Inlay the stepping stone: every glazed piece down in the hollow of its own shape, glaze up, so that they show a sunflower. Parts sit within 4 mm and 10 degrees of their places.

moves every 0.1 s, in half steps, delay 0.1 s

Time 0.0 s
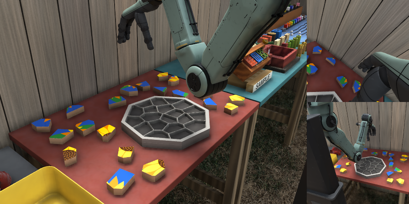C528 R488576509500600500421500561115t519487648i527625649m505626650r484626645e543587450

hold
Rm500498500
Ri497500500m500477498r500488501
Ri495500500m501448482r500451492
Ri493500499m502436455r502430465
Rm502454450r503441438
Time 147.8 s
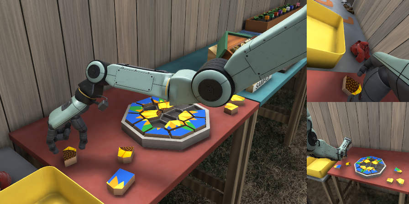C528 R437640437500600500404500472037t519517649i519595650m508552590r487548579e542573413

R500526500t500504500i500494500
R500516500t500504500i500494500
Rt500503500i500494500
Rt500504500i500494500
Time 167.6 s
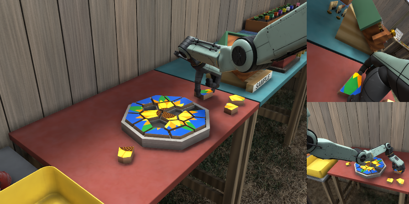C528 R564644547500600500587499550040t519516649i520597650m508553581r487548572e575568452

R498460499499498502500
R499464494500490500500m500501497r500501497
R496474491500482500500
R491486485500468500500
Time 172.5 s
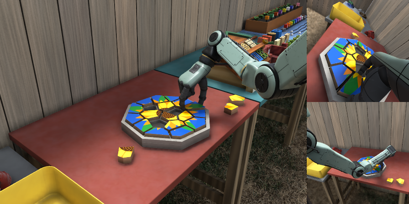C528 R542638504500600500411500455041t519516649i520597650m508554576r486552567e591584440

hold
hold
R498502499t501510499i501490499
Rt499500500i500499500
R500500500t500499500i500501500
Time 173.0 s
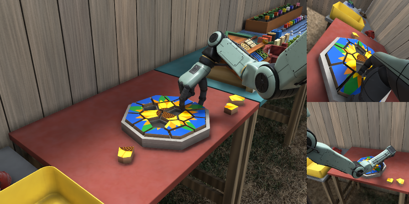C528 R542639504500600500411500455041t519515649i520598650m508554576r486552567e591584440

hold
Rt500499500i500501500
Ri500501500
R501494498t500495500i500505500m500500501r500500501
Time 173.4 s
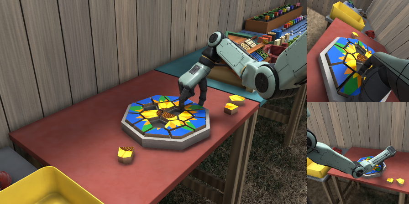C528 R542639504500600500411500455044t519513649i520600650m508554576r486552567e591584440

R501488498t500493500i500507500m500499506r500498505
R503480502499502502500t500495500i500505500m500498509r500499506
R510474506499504502500i500501500m500498509r500499506
R530478517500510500500m500500507r501499506
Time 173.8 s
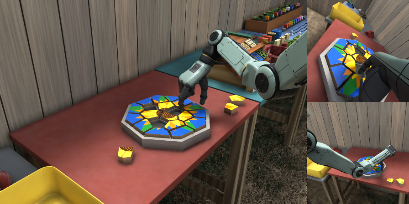C528 R542636504500600500411500455052t519508649i520606650m508552581r486550572e591584440

R554486527500518500500m500501505r501499505
R580488542500526500500r500498504
R596490550500532500500
R605494555500536500500
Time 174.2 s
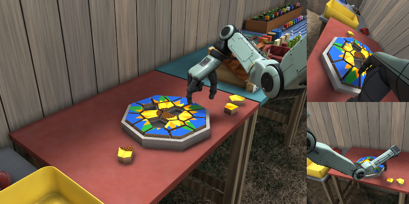C528 R554632510500600500405500467053t519507649i520605650m508552589r487549578e597585441

R605502555501536498500r500500501
R603512554501536498500
R600520555501534498500
R592526549501530498500
